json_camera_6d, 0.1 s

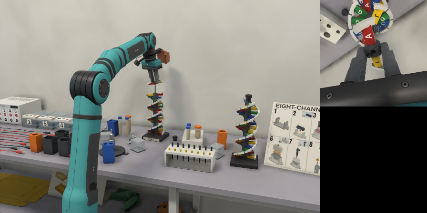R -28 -140 1585, 18 89 42, -73 -16 67, 25. Base. Camera 590, -1 -97 -25
{"arm": {"position": [-0.028, -0.140, 1.585], "rotation": [-0.663, 0.425, -0.616, -0.726, -0.163, 0.668], "gripper": 0.025}, "base": [0.000, 0.000, 0.000]}

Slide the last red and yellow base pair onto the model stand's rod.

{"arm": {"position": [-0.027, -0.136, 1.585], "rotation": [-0.663, 0.425, -0.616, -0.726, -0.164, 0.668], "gripper": 0.000}, "base": [0.000, 0.000, 0.000]}
